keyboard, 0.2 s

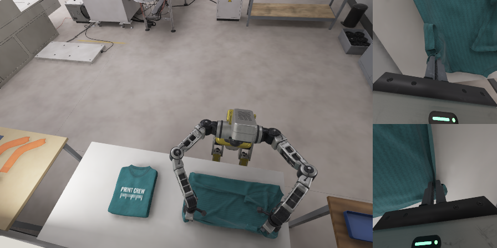R -54 1340 230, -5 97 -23, -19 -24 -95, 7. L 365 1249 150, -22 96 -18, 72 29 63, 3. Base. Camera 1391, -5 81 59, 100 6 0

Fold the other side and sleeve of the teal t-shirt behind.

R> r4 w2 L> d10 r9 s18 k2 e1 j1 x3
